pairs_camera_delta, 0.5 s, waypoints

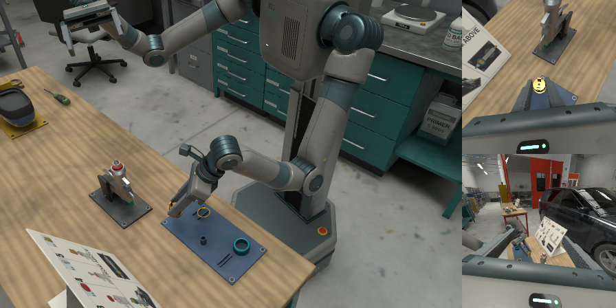R -368 -304 991, 38 74 -55, -92 34 -17, 128. L -162 151 1036, -58 60 55, 4 -66 75, 33. Base. Camera 889, 1 -75 -66

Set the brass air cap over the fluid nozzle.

R: position x=+0 y=+0 z=+0 rotation rx=+0.1 ry=+0.0 rz=-0.1 | L: position x=-118 y=-150 z=-68 rotation rx=-0.5 ry=+16.6 rz=+14.4 grip=-6 | base forward=+0 left=+0 turn_left=+0.0
